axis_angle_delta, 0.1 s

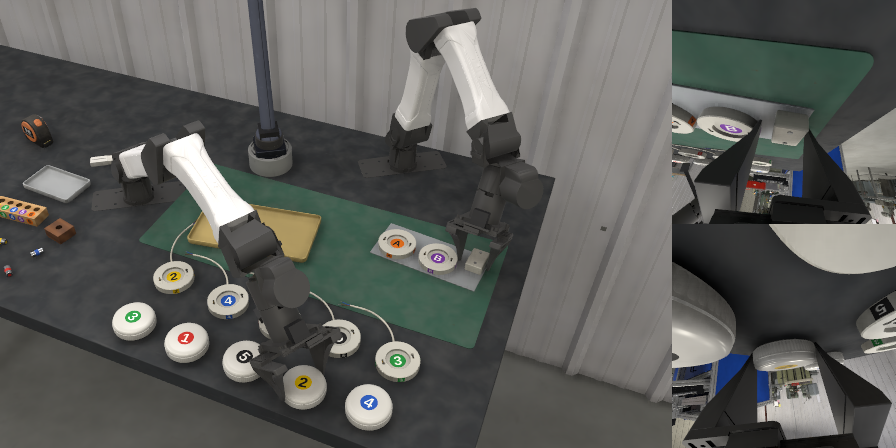R 623 -31 13, 59 28 -75, -43 90 0, 74. L 412 348 17, 38 -33 -87, 66 75 0, 56. Camera 1273 -105 944, -73 15 -67, 20 98 0

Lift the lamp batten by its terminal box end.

right position: 0.1 0.0 0.0; rotation: 0.44 -0.90 0.00 0.4; gripper: 6.9
left position: 0.1 0.0 0.0; rotation: -0.17 -0.98 -0.12 0.5; gripper: 2.4
